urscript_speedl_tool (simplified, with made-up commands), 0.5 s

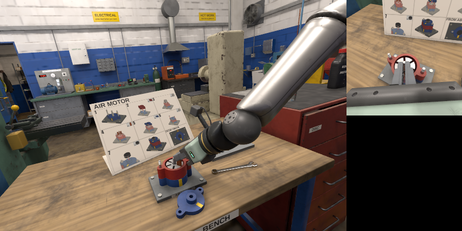R -11 268 434, -65 57 50, 61 0 79, 4. Base. Camera 377, -3 29 96, 99 11 0

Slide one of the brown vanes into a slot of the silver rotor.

speedl(in_tool([-0.022, 0.000, 0.015, 0.00, 0.00, 0.00]), a=5)
rq_move(254)
set_base([0.000, 0.000, 0.000])
